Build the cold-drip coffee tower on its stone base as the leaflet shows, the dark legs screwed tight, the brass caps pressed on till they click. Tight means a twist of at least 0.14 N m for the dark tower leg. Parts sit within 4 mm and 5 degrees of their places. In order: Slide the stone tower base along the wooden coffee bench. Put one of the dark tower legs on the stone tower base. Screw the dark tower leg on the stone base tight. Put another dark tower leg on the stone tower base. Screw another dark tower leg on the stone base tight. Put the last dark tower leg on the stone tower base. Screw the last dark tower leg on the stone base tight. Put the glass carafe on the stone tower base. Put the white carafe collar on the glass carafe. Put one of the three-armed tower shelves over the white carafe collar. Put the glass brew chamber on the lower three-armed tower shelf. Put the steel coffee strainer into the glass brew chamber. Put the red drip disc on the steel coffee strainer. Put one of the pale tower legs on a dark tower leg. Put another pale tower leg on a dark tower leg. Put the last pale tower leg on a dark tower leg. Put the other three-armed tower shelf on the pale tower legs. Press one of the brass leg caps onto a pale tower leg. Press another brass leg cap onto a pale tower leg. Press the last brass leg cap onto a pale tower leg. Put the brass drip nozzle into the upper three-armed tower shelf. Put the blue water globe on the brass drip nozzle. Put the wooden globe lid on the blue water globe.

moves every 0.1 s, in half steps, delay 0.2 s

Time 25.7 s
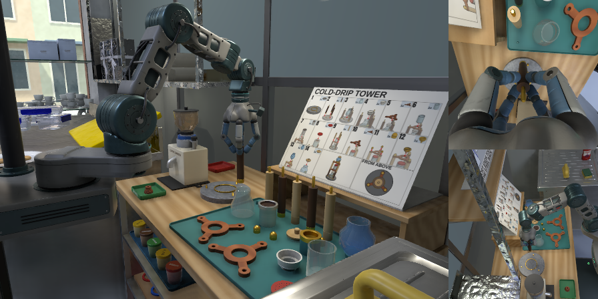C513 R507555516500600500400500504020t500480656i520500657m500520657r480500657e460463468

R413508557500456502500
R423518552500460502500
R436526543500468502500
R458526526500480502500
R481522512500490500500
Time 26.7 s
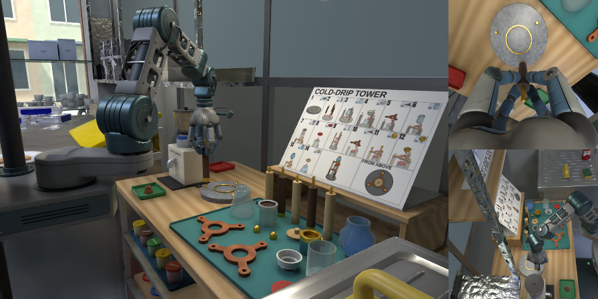C513 R481561534500600500409500458020t500480656i520500657m500520657r480500657e453463476

R502514496
R502516498
R500514500
R500512500
R500510500
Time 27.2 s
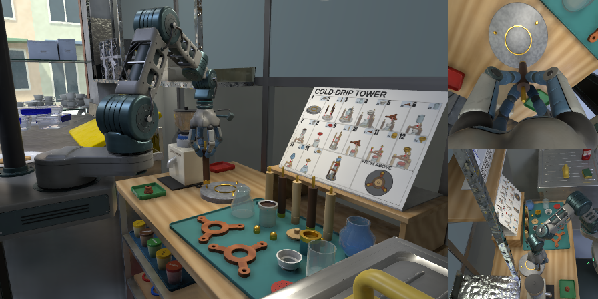C513 R481564533500600500409500458020t500480656i520500657m500520657r480500657e453464477

R500510500
R500510500
R500508500
R500506502
R500504500
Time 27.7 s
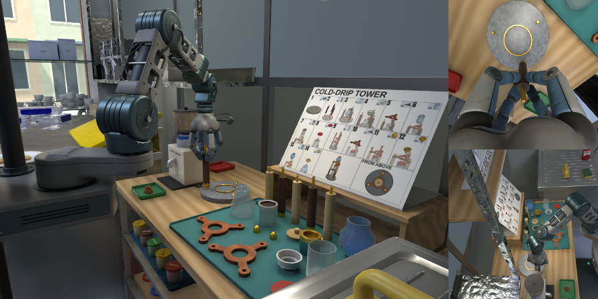C513 R481567533500600500409500458020t500480656i520500657m500520657r480500657e454465478

hold
hold
R500504500500536500500t500508496i485500492m500486493r514500493
R500504500500574500500t500514494i476500487m500478488r523500488
R500502500500596500500t500515492i475500485m500476486r525500486
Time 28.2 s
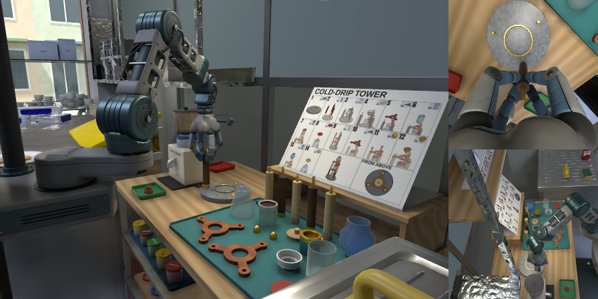C513 R481568534500600500403500474019t500480656i519500657m500519656r481500656e454465478

R500502500500604500500
R500502500498608500500
R500502500498610500500t500514493i475499485
R500502500500610500500
R500502500500610500500
